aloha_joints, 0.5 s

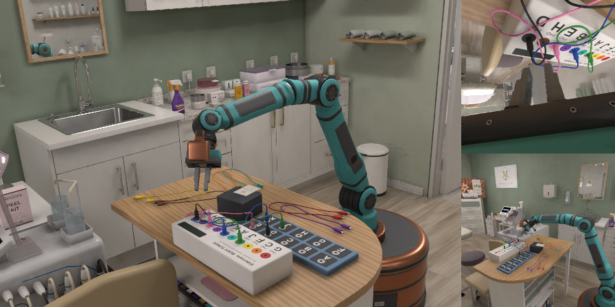R joints 8 20 77 35 55 -59, 973 -28 167, 54 40 -74, -60 80 -1, 19. Base. Camera 1858 1048 740, -65 -69 -32, -71 70 -6
[0.146, 0.351, 1.347, 0.611, 0.966, -1.027, 0.17, 0.000, 0.000, 0.000]

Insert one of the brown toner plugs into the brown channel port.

[0.219, 0.541, 1.003, 0.348, 1.596, -1.577, 0.17, 0.000, 0.000, 0.000]
